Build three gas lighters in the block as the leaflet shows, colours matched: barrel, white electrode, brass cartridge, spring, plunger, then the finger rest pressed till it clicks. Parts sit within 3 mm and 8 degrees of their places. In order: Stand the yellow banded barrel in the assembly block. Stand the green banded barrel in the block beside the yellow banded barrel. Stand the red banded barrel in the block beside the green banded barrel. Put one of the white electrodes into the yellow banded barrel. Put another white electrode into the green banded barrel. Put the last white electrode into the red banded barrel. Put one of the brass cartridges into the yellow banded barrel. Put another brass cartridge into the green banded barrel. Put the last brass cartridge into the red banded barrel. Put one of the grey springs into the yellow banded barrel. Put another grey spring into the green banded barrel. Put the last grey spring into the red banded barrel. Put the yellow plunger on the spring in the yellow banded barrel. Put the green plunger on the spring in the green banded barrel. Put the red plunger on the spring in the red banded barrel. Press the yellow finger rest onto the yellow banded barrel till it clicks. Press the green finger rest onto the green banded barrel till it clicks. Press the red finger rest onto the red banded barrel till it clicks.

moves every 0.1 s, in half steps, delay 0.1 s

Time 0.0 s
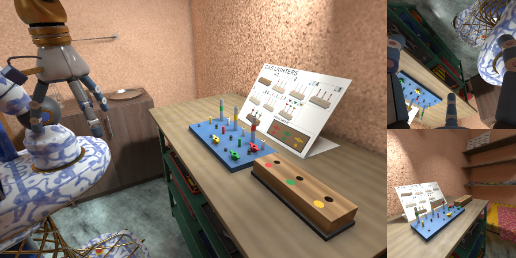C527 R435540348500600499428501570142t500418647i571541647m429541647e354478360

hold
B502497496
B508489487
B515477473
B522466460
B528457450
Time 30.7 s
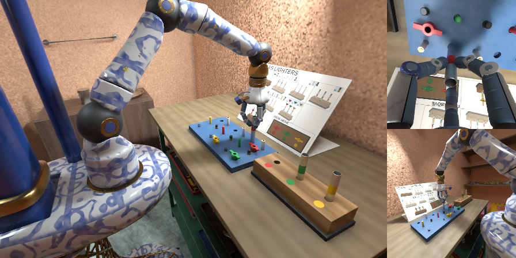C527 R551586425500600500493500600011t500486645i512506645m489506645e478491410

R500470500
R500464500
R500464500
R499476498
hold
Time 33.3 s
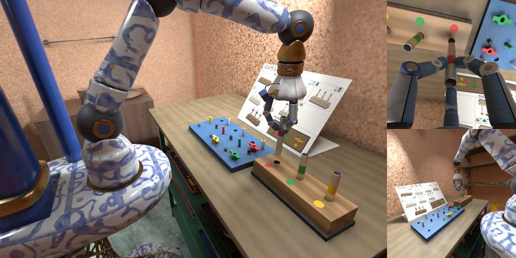C527 R557568379502600500493500600011t500486645i512506645m489506645e478482390

R501524502i484492491m517492490
R500524500e508508512
R500520500e505508511
R501514502e503504505
R500510500
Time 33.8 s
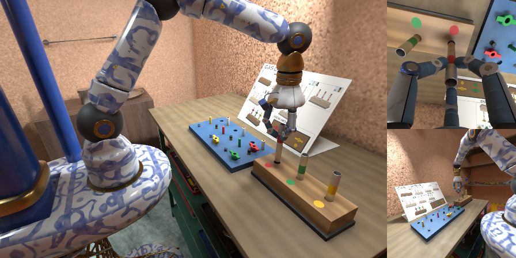C527 R557574379501600500493500600011t500486645i512507645m489506645e480484392

R499508498
R500508500
R500510500
R500516500
R500522500
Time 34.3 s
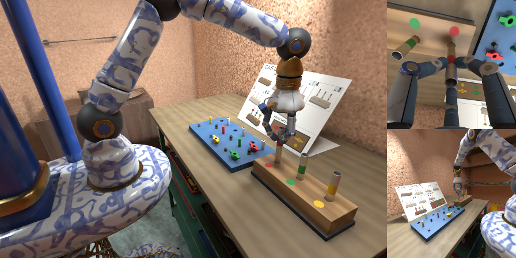C527 R557576379501600500493500600011t500486645i512507645m489506645e481484392

R500526500
R499528498
R500528500
R500526500
R500520500
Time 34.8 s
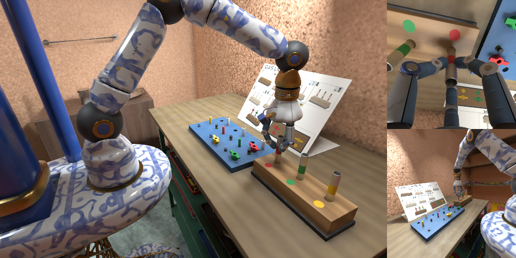C527 R557584379501600500493500600011t500486645i512507645m489506645e483486392

R499510498
hold
R500500500
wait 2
R500500500t500509496i488493493m513493493
R500502500t500503499i496498498m504498498
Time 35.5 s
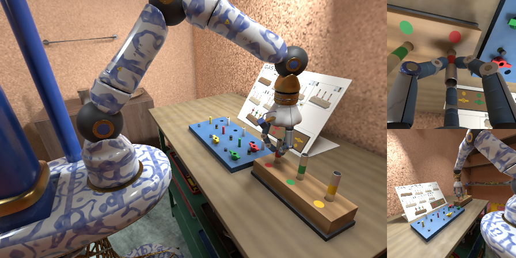C527 R557586379501600500493500600011t500486645i512507645m489506645e484487393

Rt500499500i501500500m499500500
Rt500499500i501501500m499501500
Rt500498500i501501500m499501500
R500498500t500498500i502501500m498501500
R500480500
R500458500
R500432500t500499500i502501500m497502500
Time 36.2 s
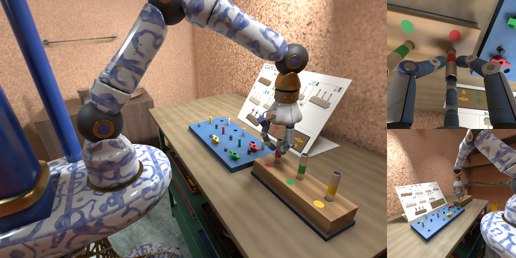C527 R557583379501600500493500600018t500482646i515508646m486508646e484487392

R499418506498502501500t500498500
R499430532498506501500t500498501i502502501
R500458562500512500500t500497501i503502501m497502501e485498524
R501500578501522502500e496510538
R500532584501530502500t500498500e505520544
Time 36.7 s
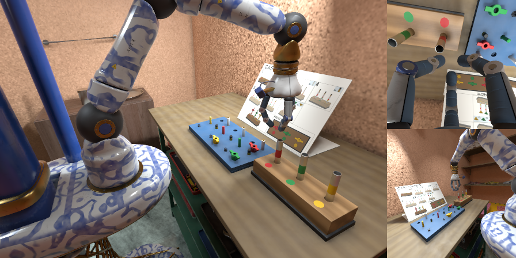C527 R557568387502600499500501600025t500480647i518510646m483510646e478483393

R500550584501534502500
R499556579501532502500
R499560568503524501500
R501558552503516501500
R499552534
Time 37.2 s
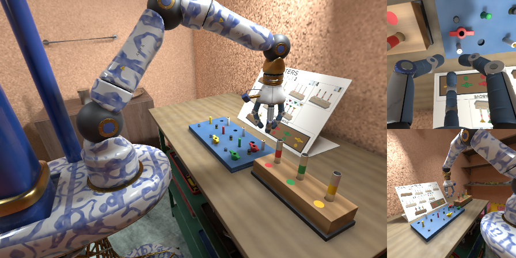C527 R557582408500600500526500597027t500478647i519511647m481511647e480489405

R499540517
R499522506
hold
R500500500
hold
R500502500t500503500i498499500m502499500
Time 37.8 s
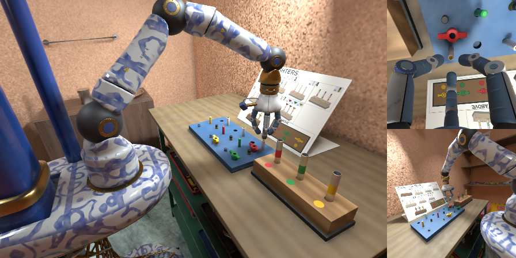C527 R557589411500600500528500596027t500478647i519511647m481511647e483493408

R502512499t500503499i497498498m504498498
R502524499t500506498i492496497m508495497
R501534497t500501500i499500500m501500500
R499536498t500502499i497498499m503498499
R500532500t500499502i502501502m498501502
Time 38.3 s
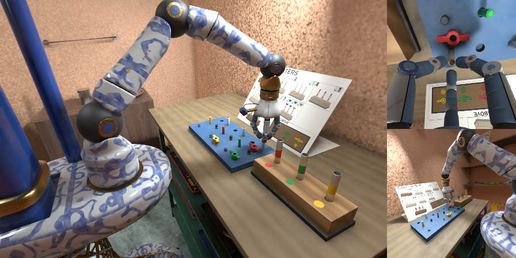C527 R557595411500600500528500596018t500482646i514508645m486508645e484495408

R500524500t500501500i499499500m502499500
R500514500t500500501i501500501m499500501
R500508500t500505500i497498500m503498500
Ri497498501m503498501
Rt500505500
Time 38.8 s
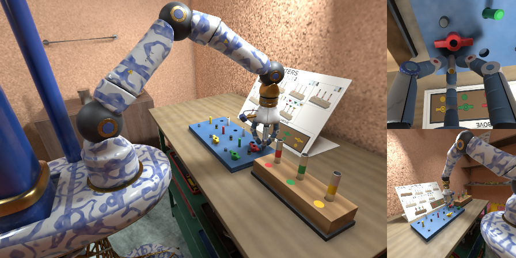C527 R557600411500600500528500596015t500485646i514508646m487507646e486497409

Rt500504500i496498500m503498500
Rt500503499i496498498m504498498
R500496500t500505497i492496495m507496495e495500508
R500490500t500506497i492495495m509495495
R498480501t500506497m508496496
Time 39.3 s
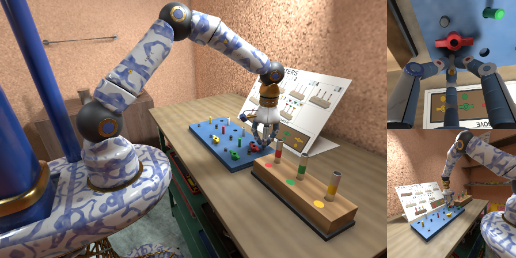C527 R557599411500600500528500596008t500488646i511506646m490506646e486497409

R499470498m507496496
R499464498
R500464500
R500476500
hold
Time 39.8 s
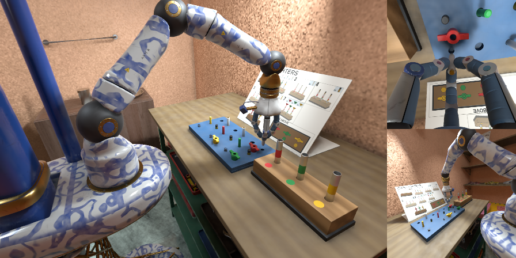C527 R557591411500600501528500596008t500488646i511506646m490505646e483494408

hold
R500500500
R500496500
R501482494
R503464483
R509450463
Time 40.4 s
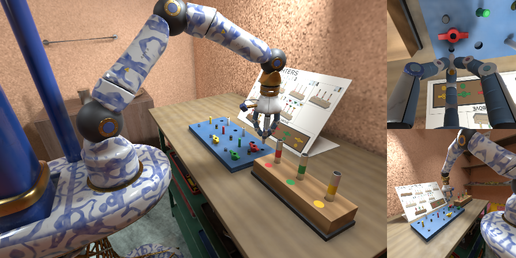C527 R557589411500600500528500596008t500488646i511506646m490505646e483493408

R514444441
R520444420i493495496m506497497
R521452412e510494465
R523456406e516498466
R523460404498500501500
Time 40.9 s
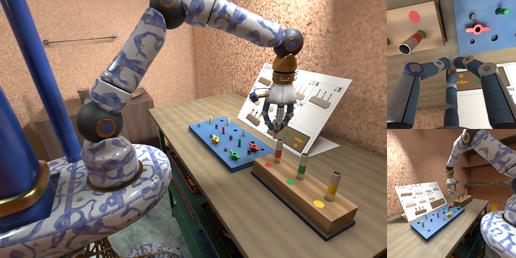C527 R561576394500600501528499596008t500488646i511506646m490505646e483489399

R522464402
R524466401
R524468401
R524468401
R522472402
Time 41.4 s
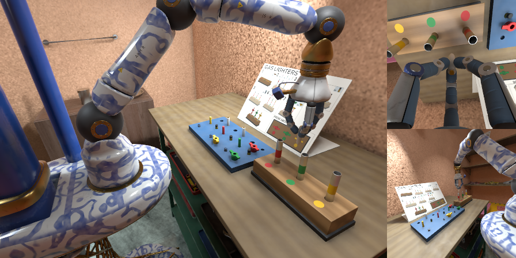C527 R567566368499600500528500596008t500488646i511506646m490505646e490490388

R523476404498500501500
R522484409e535532455
R518496421t500507497m507497497
R513510446t500508496i492494495m508496496
R507518467t500506497i494495496m506497497
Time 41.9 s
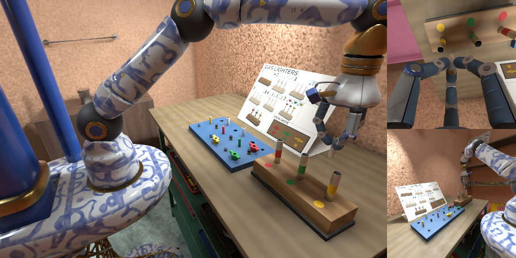C527 R573561344498600500528501596008t500488646i511506646m490506646e498497375

R503514486
R501506497
Ri493495496
hold
R500500500
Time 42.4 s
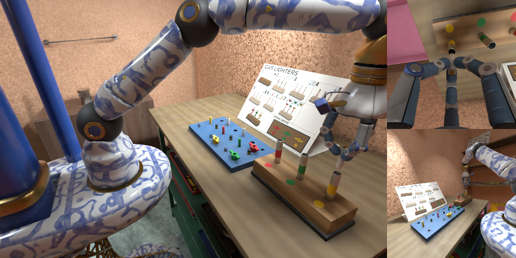C527 R574564339498600499528501596008t500489646i511506646m490506646e500499373

R500506500501500497500
R500514500501500494500
R498514501
R500512500
R500510500
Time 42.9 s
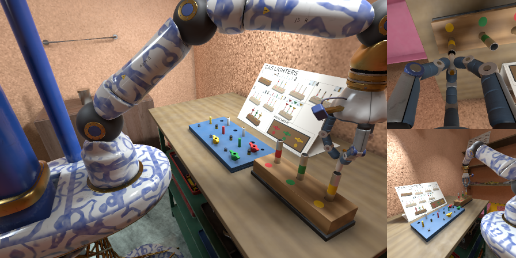C527 R574566340501600500528500596008t500489646i511506646m490506646e499498373

R500510500
R500508500
R500510500
R500514500
R500518500
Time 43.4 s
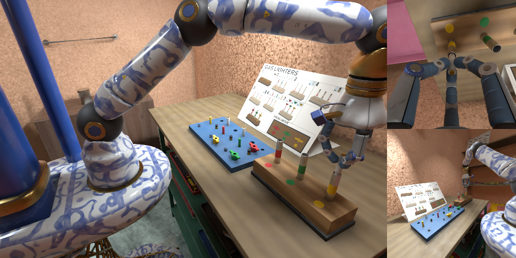C527 R574569339501600500528500596008t500489646i511506646m490506646e500498373

R500520500
R498520501
R500516500
R500510500
hold
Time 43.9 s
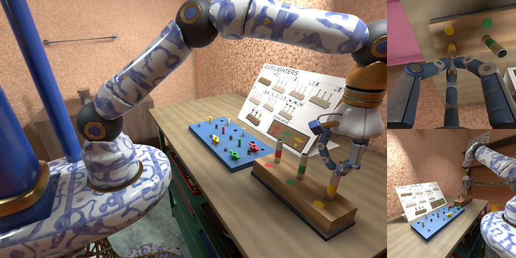C527 R574574340501600500528500596008t500489646i511506646m490506646e500499374

hold
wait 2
R500500500t500503498i497498498m503498498
R500502500t500501500i499500500m501500500
Rt500499500i501500500m499501500
Rt500498500i501501500m498501500
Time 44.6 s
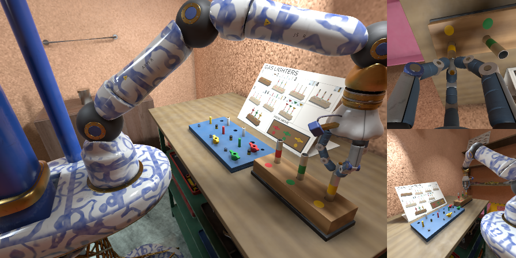C527 R574575340501600500528500596009t500488646i512507646m490506646e500499374

Rt500498500i502501500m498501500
R500496500t500498500
R498478501t500498500m498501500
R497460509t500498500m498501500
R487456539
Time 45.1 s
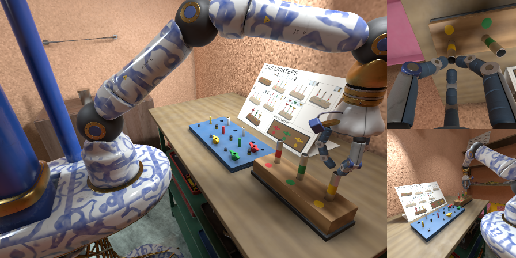C527 R573572340501600500528500596014t500485646i514508646m487508646e500499374

R480464572t500497500i502501500m497502500
R472480597t500494500i505503500m494503500e462468556
R471498605501500502500e462472558
R468510609e462476556
R467516607
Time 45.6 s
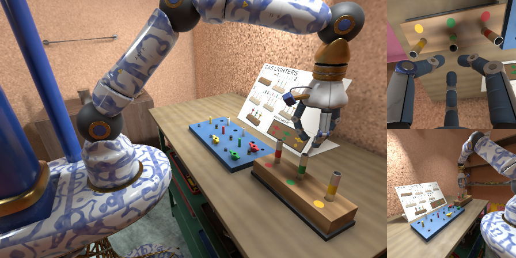C527 R567566362501600500528500596026t500479646i518510646m482511646e491491384

R467520607
R470520608
R469520606
R469522606
R469522606501500502500e476502544
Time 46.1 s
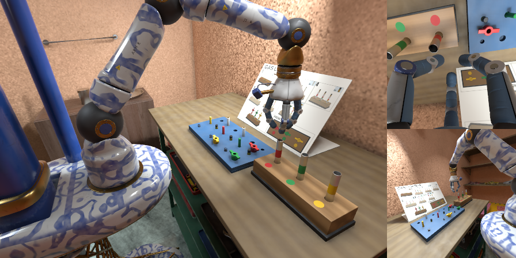C527 R559572390501600500528500596028t500478646i519511646m481511646e481486396

R469520606
R468522609
R469522606
R470526603
R472530600
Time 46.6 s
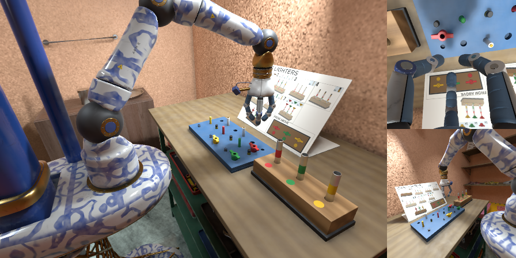C527 R551578419500600500528500596028t500478646i519511646m481511646e475487407

R476534587501500502500e491522544
R479536574
R485536550500500500500
R491534527
R498522511
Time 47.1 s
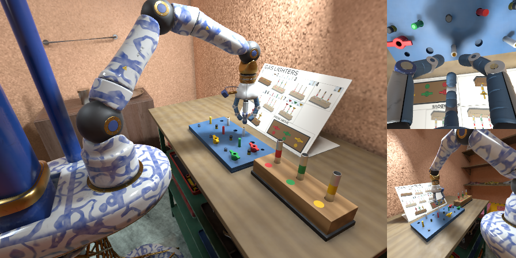C527 R545587438500600500528500596028t500478646i519511646m481511646e473492417

hold
hold
hold
R499512498t500502500i498499500m502499500
R499526498i497499499m502499499
R499536498t500505498i493496497m507496497
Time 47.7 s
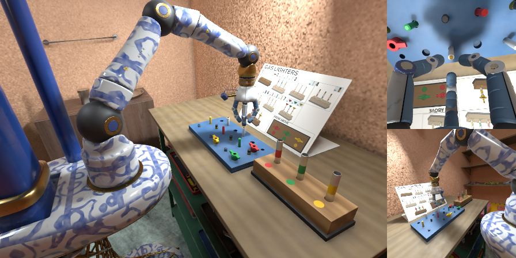C527 R545590439500600500528500596027t500479646i519511646m481511646e474494418

R499538498t500502500i498499500m503499500
R502532499t500502499i498498499m503499499
R502524499t500499501i502501502m498501502
R500516500t500503501i498499501m502499501
hold
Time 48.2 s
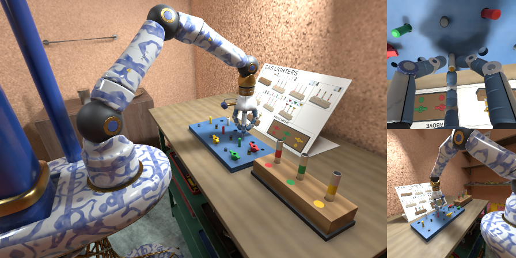C527 R545599439500600500528500596019t500482645i515508645m485509645e476497420

R500502500t500504500i496498500m503498500
Rt500505500i496498500m504498500
Rt500505500i496498500m504498500
Ri497498500m503498500
R499494498t500502499i496497498m503498498
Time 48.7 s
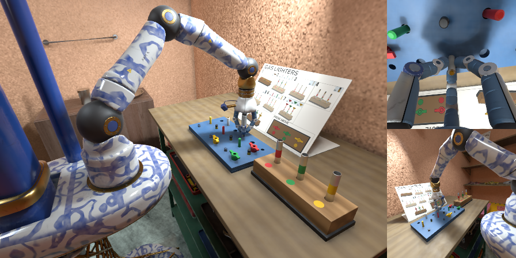C527 R545600439500600500528500596010t500488647i511507647m489507647e476497420

R500490500t500505496i492495494m507495495
R500480500t500507495i489493493m510494494
R500470500i490494494
R499464498m509496495
R500464500
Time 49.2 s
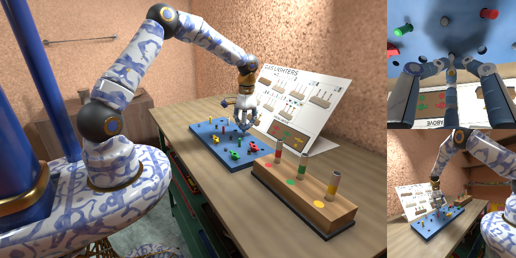C527 R545596439500600500528500596007t500488646i510506646m490506645e475496419

R500478500
R500492500
hold
hold
R501482494
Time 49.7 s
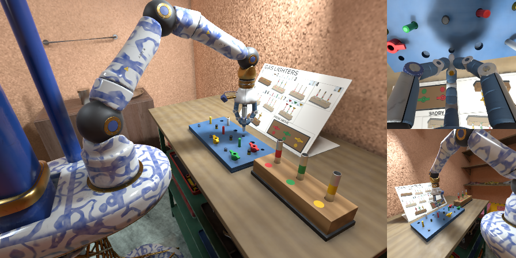C527 R545591439500600500528500596007t500488646i510506646m490506645e474494418

R505464485
R509450463e492482481
R515448442
R518448426
R522452414t500508496i490494494m509495495
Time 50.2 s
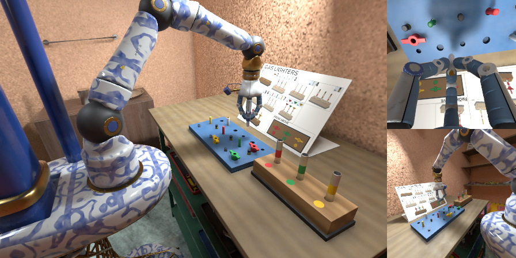C527 R547580430500600500528500596007t500488646i510506646m490506645e473490414

R524460408
R524464405
R525468403
R525470403e515494469
R524470405e516496470
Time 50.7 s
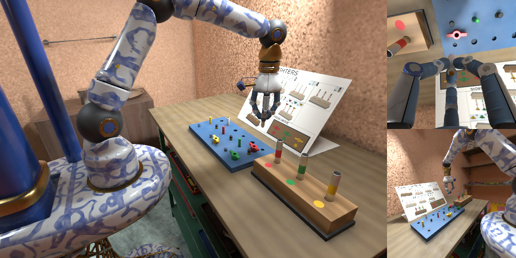C527 R554570404500600500528500596007t500488646i510506646m490506645e475485402

R524470405e520498468
R525470403500500500500e522502464
R525472403e525506465
R523476404
R524480405
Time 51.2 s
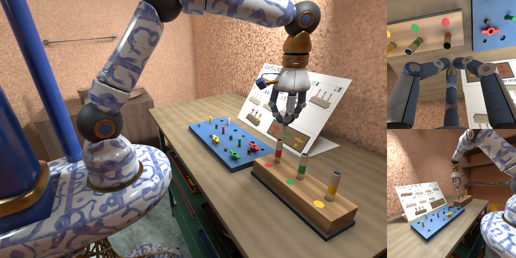C527 R560563379500600501528499596007t500488646i510506646m490506645e481485393

R522490414
R518500426
R512512449i491493494
R506520470
R503514486
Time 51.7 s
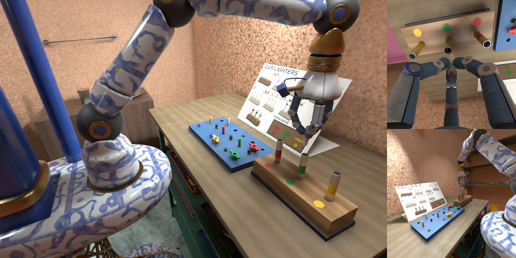C527 R565562360499600501528499596007t500488646i510506646m490506645e488488385

hold
hold
hold
hold
R501510502
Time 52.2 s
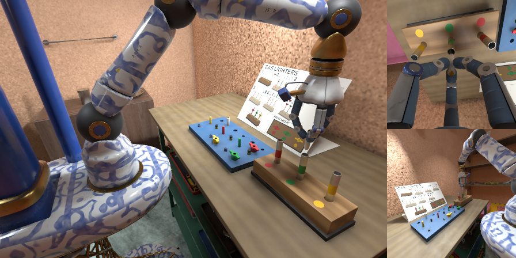C527 R565564359500600500528500596007t500488646i510505646m490506645e489489384

R501518502
R500518500
R500512500499500498500
R498510501
R498508501
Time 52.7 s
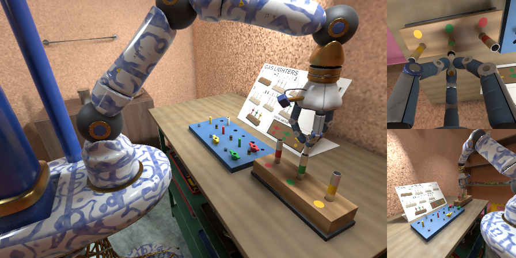C527 R565567359500600500528500596007t500488646i510505646m490506645e489489385

R500508500
R502510499
R500514500
R500518500
R500520500
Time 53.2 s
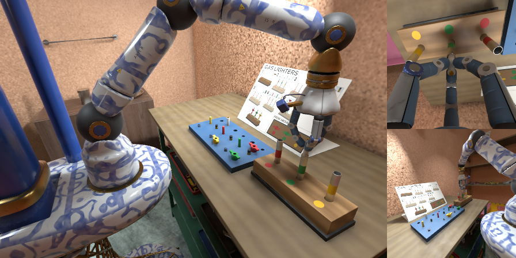C527 R565571359500600500528500596007t500488646i510505646m490506645e490490385

R500518500
R500514500e505506508
R500508500
R500504500
hold
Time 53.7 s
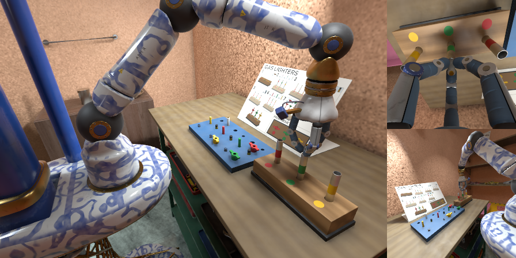C527 R565574359500600500528500596007t500488646i510505646m490506645e491491386

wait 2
R500500500t500504498i495497497m505498497
R500502500t500499500i499500500m501500500
Ri501500500m499500500
Rt500498500i501501500m498501500
Rt500498500i502501500m498501500
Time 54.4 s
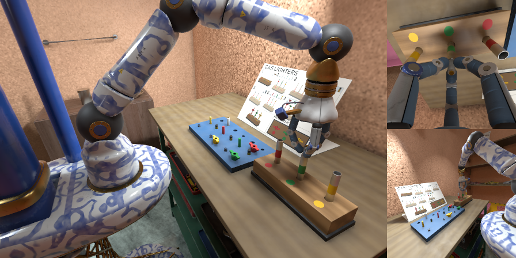C527 R565575359500600500528500596010t500487646i511506646m489506646e491491386

R498496501
R495482508
R493470522t500499500i502501500m498501500
R486468548t500498500i502501500
R478474576t500496501i503502501m497502501
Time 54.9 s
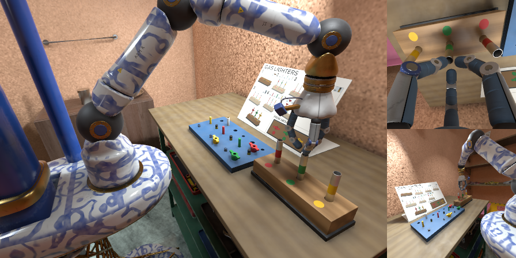C527 R564571361500600500528500596014t500485646i513507646m487507646e489489387

R472488592t500494501i505503501m495503501
R470498601
R471506602501500502500e467490541
R470512603m498501500
R470516603
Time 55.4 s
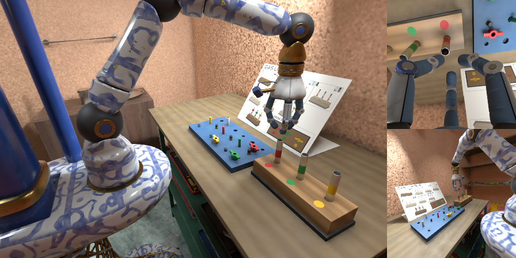C527 R558569385501600500528500596026t500479647i518510647m482510647e479485395

R469514602
R470514603
R469516602
R469518602e481510541
R470516601e482514543
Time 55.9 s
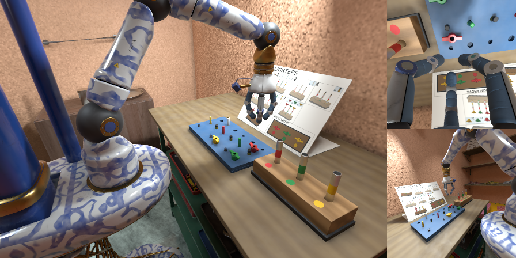C527 R549573412500600500528500596027t500478647i519510647m481511647e473484404

R470514603
R470516603
R471516602
R470520601
R471522598
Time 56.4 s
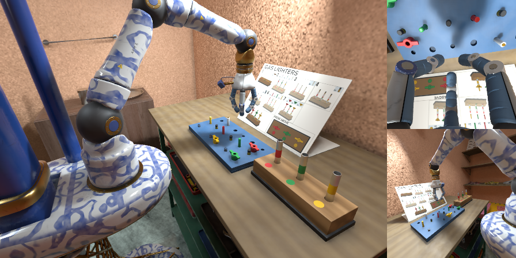C527 R541577440500600500528500596027t500478647i519510647m481511647e468488415

R472524592e492532546
R475528583
R480532568
R486534545
R493532526
